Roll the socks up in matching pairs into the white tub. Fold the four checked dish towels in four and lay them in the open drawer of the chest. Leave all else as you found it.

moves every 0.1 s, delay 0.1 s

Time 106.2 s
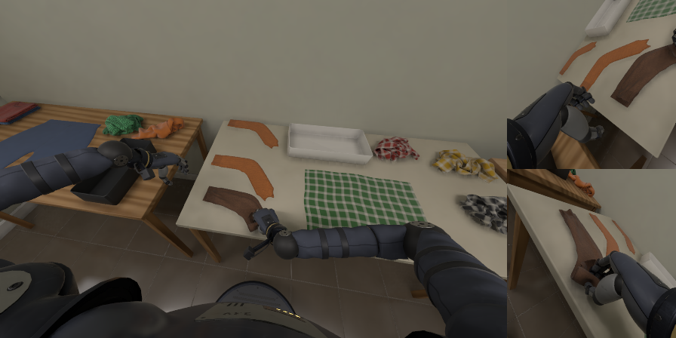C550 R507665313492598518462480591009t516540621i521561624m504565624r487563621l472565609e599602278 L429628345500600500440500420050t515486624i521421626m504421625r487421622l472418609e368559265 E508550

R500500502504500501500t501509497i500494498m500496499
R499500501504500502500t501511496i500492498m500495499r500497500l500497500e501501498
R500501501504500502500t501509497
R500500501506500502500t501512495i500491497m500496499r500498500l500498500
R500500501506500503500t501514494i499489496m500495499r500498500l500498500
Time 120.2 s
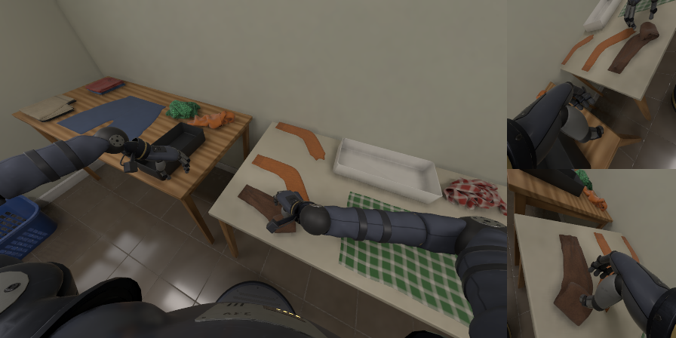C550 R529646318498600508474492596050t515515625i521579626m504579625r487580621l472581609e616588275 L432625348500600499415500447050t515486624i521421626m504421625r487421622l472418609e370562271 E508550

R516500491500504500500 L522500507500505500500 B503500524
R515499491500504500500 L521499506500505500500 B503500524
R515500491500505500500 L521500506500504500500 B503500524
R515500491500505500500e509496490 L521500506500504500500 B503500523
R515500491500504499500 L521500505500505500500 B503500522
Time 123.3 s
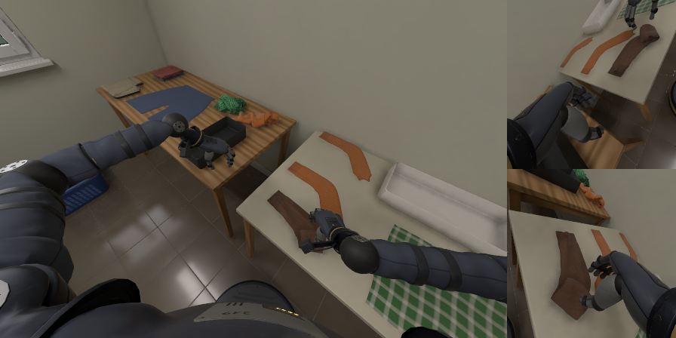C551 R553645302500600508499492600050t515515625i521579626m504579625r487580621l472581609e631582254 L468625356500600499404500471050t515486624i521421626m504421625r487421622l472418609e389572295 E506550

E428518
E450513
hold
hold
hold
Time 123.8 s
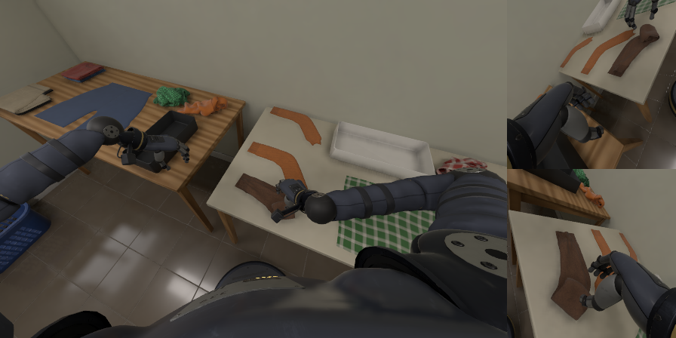C555 R528644315498600508469492595050t515515625i521579626m504579625r487580621l472581609e617581293 L431623340500600499418500443050t515486624i521421626m504421625r487421622l472418609e374570259 E489555

hold
hold
hold
R501504493504502501500
R502508487508504502500
R503511483510505503500
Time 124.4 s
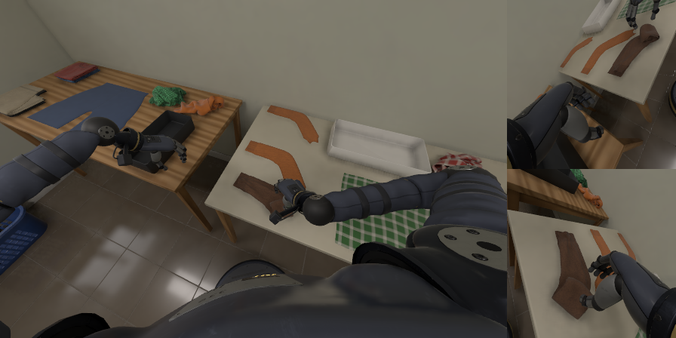C555 R528645314497599512470488595050t515515625i521579626m504579625r487580621l472581609e616582293 L429623340500600499419500442050t515486624i521421626m504421625r487421622l472418609e373570257 E488555

R503514482512506503500
R502518484514507503500
R502520487515507504500t500499500l500501500
R501519492512505503500
R500518496508503502500e491514496
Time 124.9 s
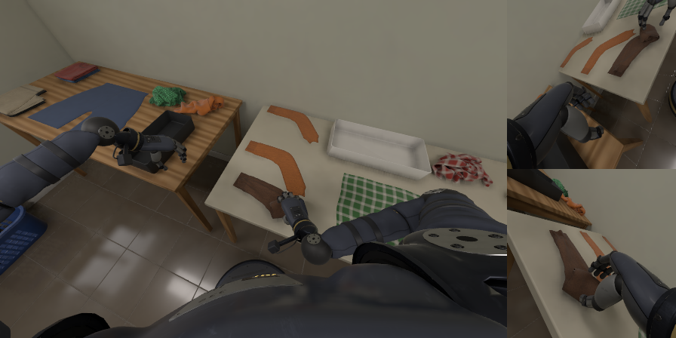C555 R529653307493593536482464592050t515515625i521579626m504579625r487580621l472582609e614595286 L429623340500600499418500442050t515486624i521421626m504421625r487421622l472418609e373570257 E488555

R500517499504501501500
R500515500502500500500
R500509500501500500500
hold
R500500500
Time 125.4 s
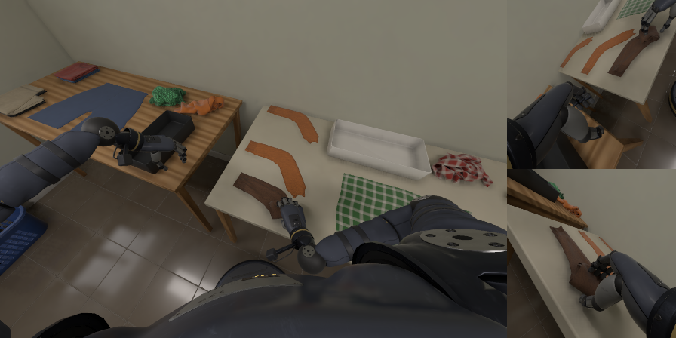C555 R529660307493591542484458589050t515514625i521579626m504579625r487580621l472582609e610600284 L429623340500600499418500442050t515486624i521421626m504421625r487421622l472418609e373570257 E488555

hold
Rt501501500i500499500m500499500r500497500l500496500
R500501501497500500500r500499500l500499500
R500502501495500499500r500497500l500497500
R500503502494500499500t500506499i500497499m500498499r500495500l500495500
R500503502493500499500t500512498i500493499m500496499
R500502502493500499500t501519496i499489498m500494499r500496500
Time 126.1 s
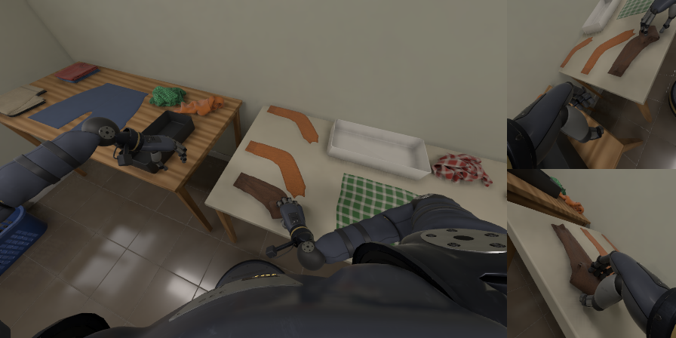C555 R529661307494593536484464592047t515517624i521578625m504578625r487577621l472578609e611599285 L429623340500600499418500442050t515486624i521421626m504421625r487421622l472418609e373570257 E488555

R500501501494500499500t501518496i499490499m500494499r500497500l500497500
R500501501495500499500t501513497i500492499m500494499r500495500l500496500
R500501501496500499500t500505500i500495500m500495500r500494500l500495500
R500500501499500500500t500498501i500498500r500495500l501495500
R500500501502500500500t500497502m500497501r500495500l501495500
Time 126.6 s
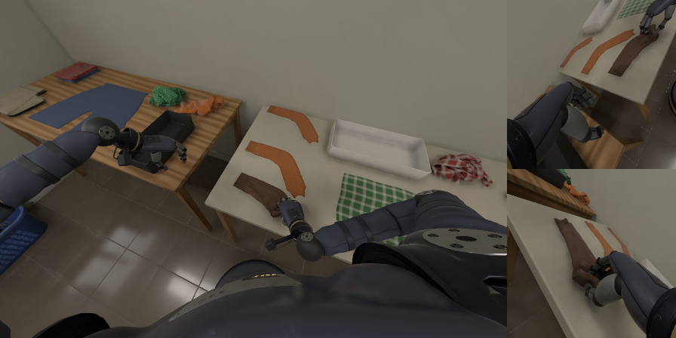C555 R529662307495597526483474595016t516538621i521566624m504570624r487569621l472572609e611597286 L429623340500600499418500442050t515486624i521421626m504421625r487421622l472418609e373570257 E488555

R500501502503500500500t500496502r500496500l500496500
R499501502503500501500t500498501i500499500m500498500l500497500
R499501502503500501500t500504499i500496500m500497499r500497500l500497500
R500501502503500500500t500507498m500497499
R500500502504500500500t501514495i500492498m500495499
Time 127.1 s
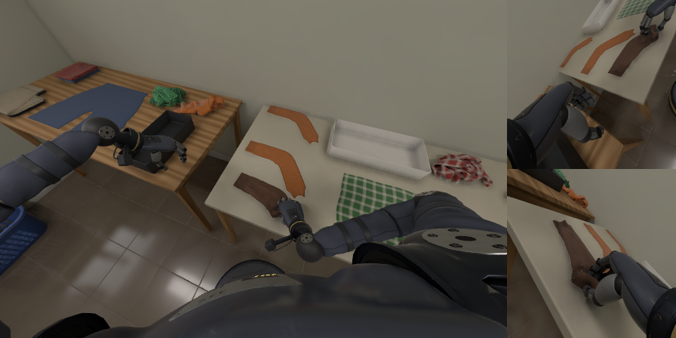C555 R529662309495595531484469594015t516535622i521563624m504566624r487563621l473565609e611598286 L429623340500600499418500442050t515486624i521421626m504421625r487421622l472418609e373570257 E488555

R500500502504500501500t502517494i500490497m500494499r500498500l500498500
R500501501505500501500t502518493i500489497m501493499
R500502501506500501500t503519491i499487496m501493498r500498500l500498500
R500502501507500501500t503521490i499484495m501492498r500497500l500498500
R500501501507500501500t503523488i499483494m500491497l500497500e497504500
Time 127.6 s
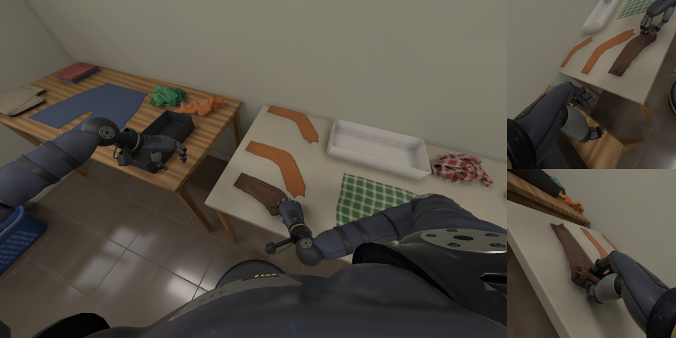C555 R529662310493592539484461591004t516542621i521561624m504562624r487561621l472563609e610600285 L429623340500600499418500442050t515486624i521421626m504421625r487421622l472418609e373570257 E488555

R500501501507500501500t504524487i500482493m500491497r500497500
R500502501506500501500t504526486i499481492m500490496r500497500l500497500
R500502500506500501500t504527486i499480492
R500501500507500501500t504527485
R500502500507500502500i500479492m501489496r500498500l500499500
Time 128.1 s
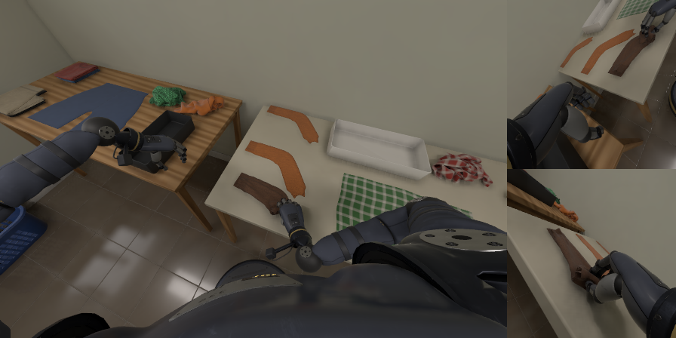C555 R529662310492586550485450585003t515543621i520561625m504561625r487557622l472559609e609602284 L429623340500600499418500442050t515486624i521421626m504421625r487421622l472418609e373570257 E488555

R500502500507500502500t504527485l500499500
R500501500507500501500i500478491
R500501500506500501500i501477491m500488495r500498499l500499500
Rt505528484l500499500
R501501500501500500500
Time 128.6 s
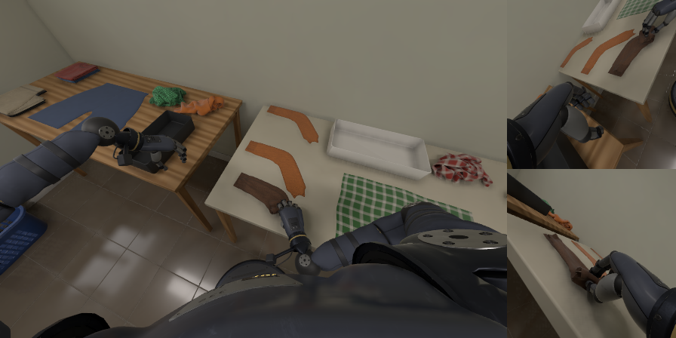C555 R528662310489579560486439578002t516544621i520561625m504561625r487556622l472557609e607605282 L429623340500600499418500442050t515486624i521421626m504421625r487421622l472418609e373570257 E488555

Rr501498500l500499500
R500501501t504529484m501488495
hold
Rl500499500
Ri498476490m500487494r500498499
hold
Rt504529483
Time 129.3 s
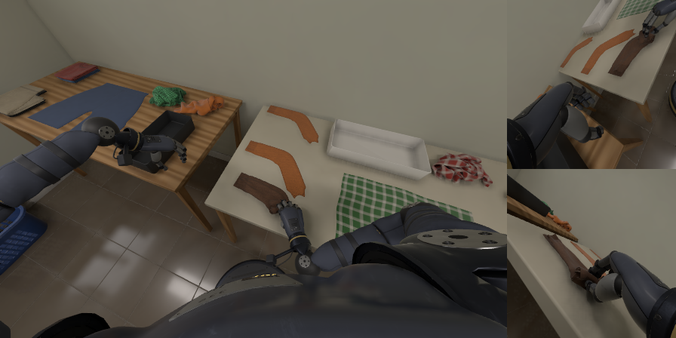C555 R529662311489578561486438577002t516544621i520561626m504560626r488555622l472555609e607605282 L429623340500600499418500442050t515486624i521421626m504421625r487421622l472418609e373570257 E488555

Rr500498500
Rt505530483
hold
Rl500499500
Ri501475490
R500497501497500500500
R500494502494499499500
R500492503492498498500r500498499
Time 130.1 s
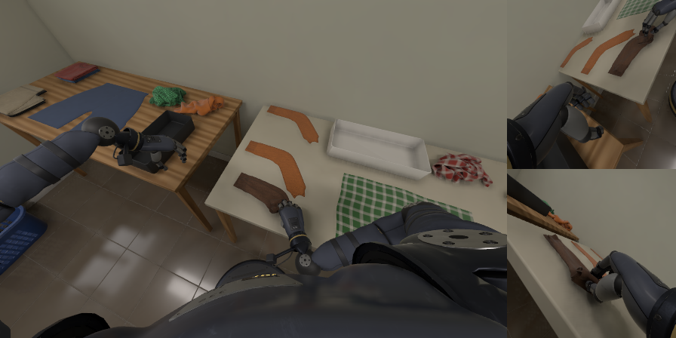C555 R529661311489581558485441580002t515544621i516561626m503559625r487554622l472554609e609603282 L429623340500600499418500442050t515486624i521421626m504421625r487421622l472418609e373570257 E488555

R500491503492498498500m501488495
R500491503492499499500e506488508
R499492502492498499500r500499500
R499492502491498498500
R499492503491498498500m502488494
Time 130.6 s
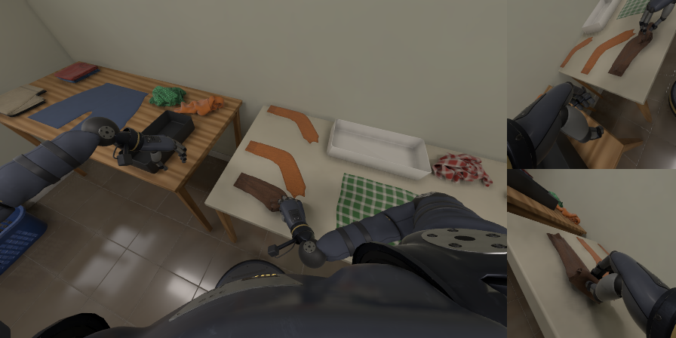C555 R528657312490589544480455587001t515543622i516561626m503558626r487553622l472554609e612597286 L429623340500600499418500442050t515486624i521421626m504421625r487421622l472418609e373570257 E488555

R499493504490497498500t505531482
R499493505490496497500
R499493505490496496500
R498493505489496496500
R498493506488495496500
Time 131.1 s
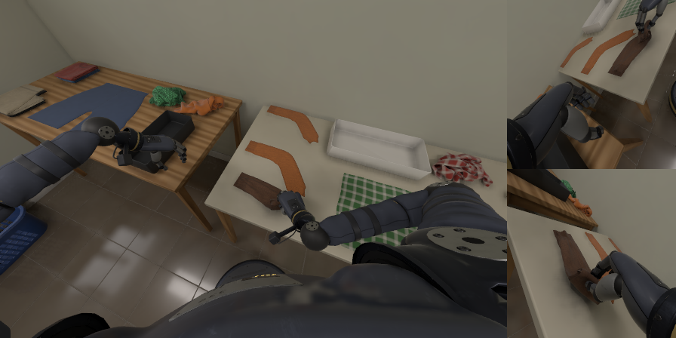C555 R528654313493596528473471592001t515543622i516561626m504558625r487552622l472554609e614591289 L429623340500600499418500442050t515486624i521421626m504421625r487421622l472418609e373570257 E488555

R498493506488495496500
R497494507488495496500e500483514
R497495507487495496500
R497496507486494496500
R496497507486494495500
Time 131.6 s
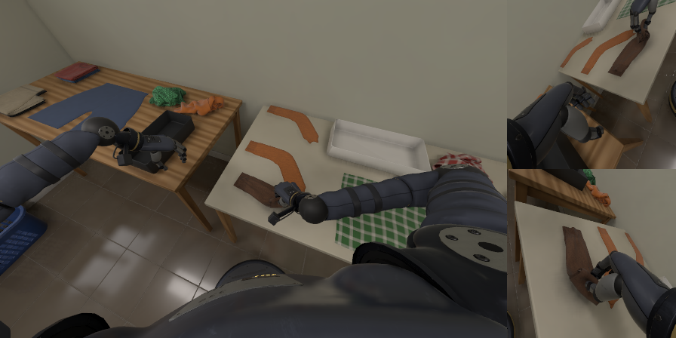C555 R526651316500600502461499592001t516543622i516560626m504558625r487552622l472554609e614581296 L429623340500600499419500442050t515486624i521421626m504421625r487421622l472418609e373570257 E488555

R496498508487494494500
R495499508487493494500
R495500509488492493500
R494500510488492493500
R494500510489492493500
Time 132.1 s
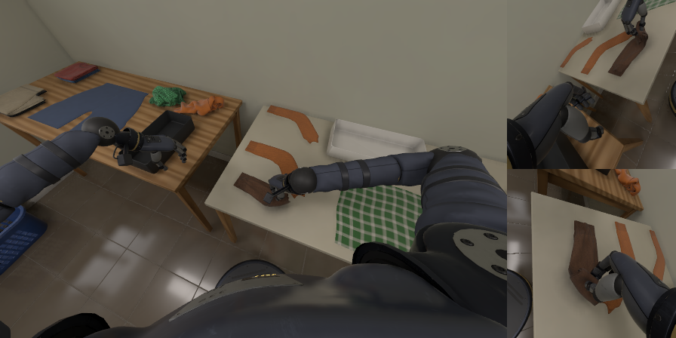C555 R524651320512598482452522585001t516543622i516560626m504557625r487552622l472554609e610577303 L429623340500600499419500442050t515486624i521421626m504421625r487421622l472418609e373570257 E488555

R493501510489492492500t504532482
R493501509489492492500
R493501509489493493500e479493518
R494501508490493493500i504476490r500499500l500499500
R494501508490493493500m501489495
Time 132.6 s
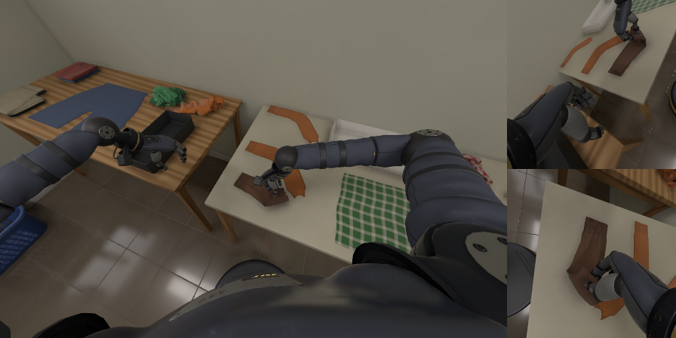C555 R521651324531588464445547569001t517543622i516560626m504557625r487552622l472554609e597574314 L429623340500600499418500442050t515486624i521421626m504421625r487421622l472418609e373570257 E488555

R494501506491493493500
R493502506492493493500
R494503505493494493500i504476490
R495504505494494493500
R495504505495494494500m500489495
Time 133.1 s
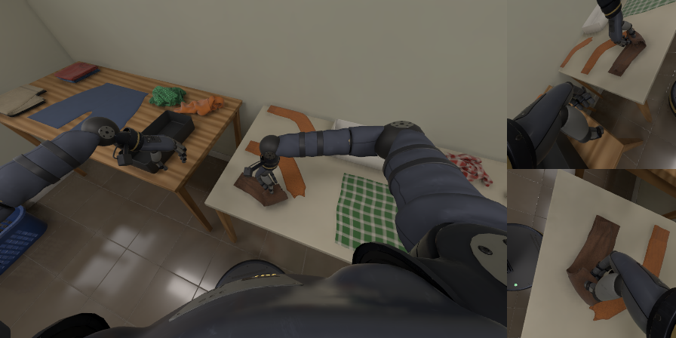C555 R519652327545578456444563555000t518543622i517560626m505556625r487551622l472553609e587574319 L429623340500600499418500442050t515486624i521421626m504421625r487421622l472418609e373570257 E488555

R495505504495494494500i501475489
R495505504495494494500
R495505503495495494500t501533481r500499500
R495505503496495494500m501491496l501499500
R496505503496495495500
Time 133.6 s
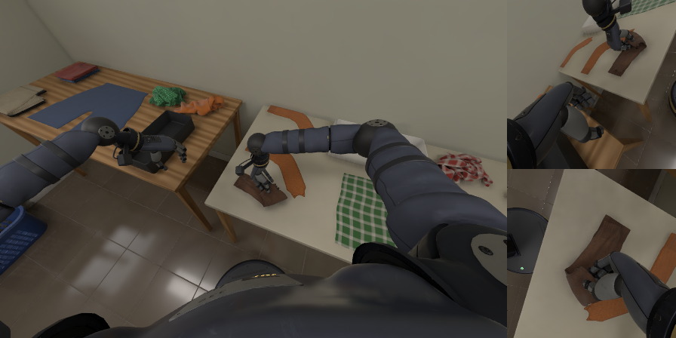C555 R516654329559567455447575541000t522543623i524560626m504552624r487551622l472553609e574576323 L429623340500600499418500442050t515486624i521421626m504421625r487421622l472418609e373570257 E488555

R496505503496496495500
R496505502496496495500i495474489r500499500l500499500
R497503501
R499501501499499499500
Rt499534480m501492496
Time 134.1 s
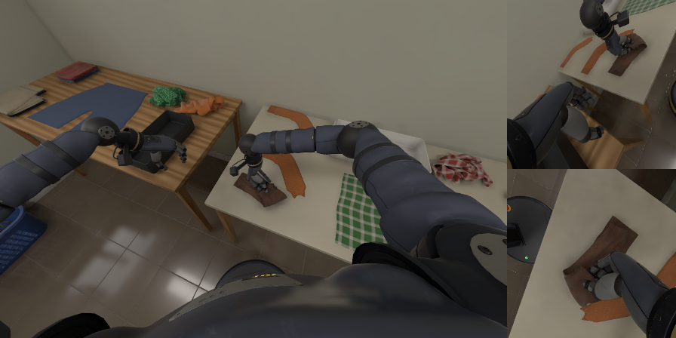C555 R515656330566560455450580534000t522543623i524560627m504552624r487550622l473552609e567578324 L429623340500600499418500442050t515486624i521421626m504421625r487421622l472418609e374570257 E488555

hold
hold
hold
Ri495473488
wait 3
R501500497
R502500495
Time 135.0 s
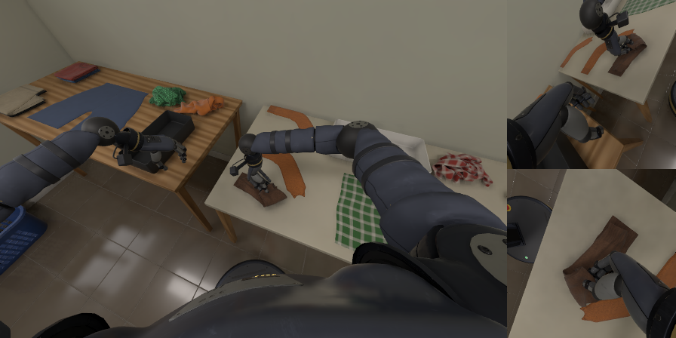C555 R515656330566560455450580534000t522543623i523560627m505552624r487549622l473552609e567578324 L429623340500600499418500442050t515486624i521421626m504421625r487421622l472418609e373570257 E488555

R503501495
R502501495500499500500
R502500495
R502500496
hold
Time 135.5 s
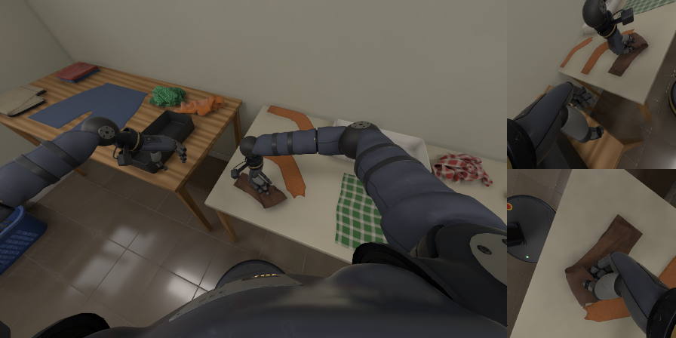C555 R516656328566560456450580533000t522543623i523560627m505552624r487549622l473552609e569578324 L429623340500600499418500442050t515486624i521421626m504421625r487421622l472418609e373570257 E488555

hold
R500500499
hold
Rt499533481
R500499501t498525487i497479491m500495497r500502500l500502500
R500498501t495507497i498490496m499502500r500507500l500505500
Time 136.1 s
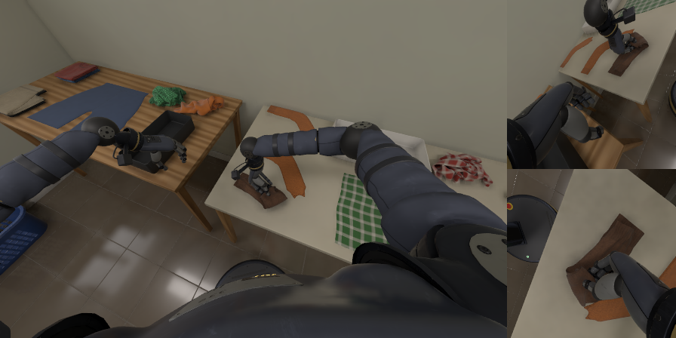C555 R516656327566560456450580533000t522543623i523560627m505552624r487549622l473552609e569578324 L429623340500600499418500442050t515486624i521421626m504421625r487421622l472418609e373570257 E488555

R499498501t494491501i498500498m499509501r500511500l500509500
R499498500t493491501i498498498m500507501r500508500l500505500
R499498500t494484501i498505499m500513501r500509500l500507500
R499498500t496487501i499507500m500508501r500507500l500507500
Rt499493500i500506500m500505500l500508500
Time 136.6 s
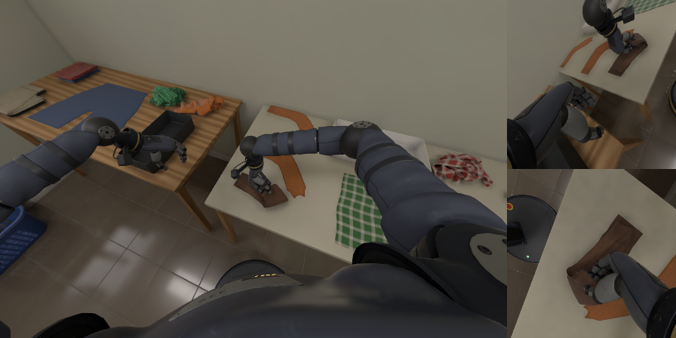C555 R516655328566560456450580533013t515533624i521560625m504561625r487560622l472560609e569578324 L429623340500600499418500442050t515486624i521421626m504421625r487421622l472418609e373570257 E488555

Rt501500500i501502500
Rm500499500
R500500500
hold
hold
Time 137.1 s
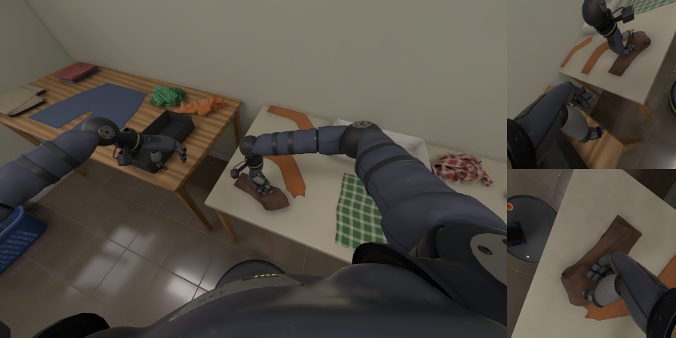C555 R516655328566560456450580533023t515528624i521566625m504566625r487566622l472568609e569577324 L429623340500600499418500442050t515486624i521421626m504421625r487421622l472418609e373570257 E488555

R497499502
R494498504
R492497506
R492496506
R492495506500500501500
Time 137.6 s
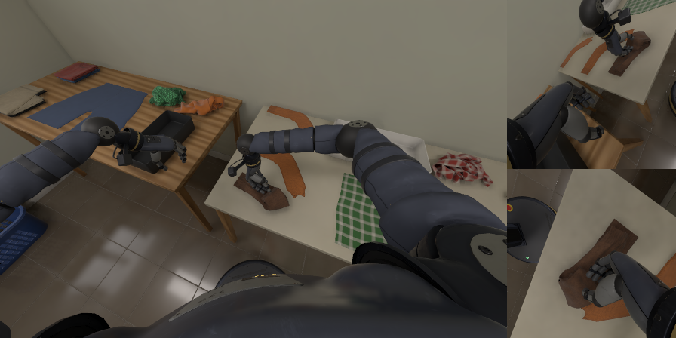C555 R513654330566560456450580533023t515528624i521566625m504565626r487566622l472568609e566577324 L429623340500600499418500442050t515486624i521421626m504421625r487421622l472418609e373570257 E488555

R492494505
R493492505502500503500
R494490505504500505500e507491502
R496488504505500507500e513491501
R497487502505501508500e516491500
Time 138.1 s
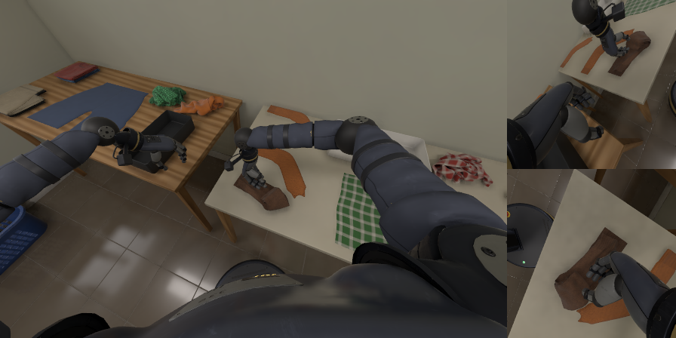C555 R509649333562567459444574537023t515528624i521566625m504565626r487566622l472568609e567574325 L429623340500600499418500442050t515486624i521421626m504421625r487421622l472418609e374570257 E488555

R498488501505501508500
R498489501505500507500
R499489500504500506500
R500490500503500505500
R500495500502500503500
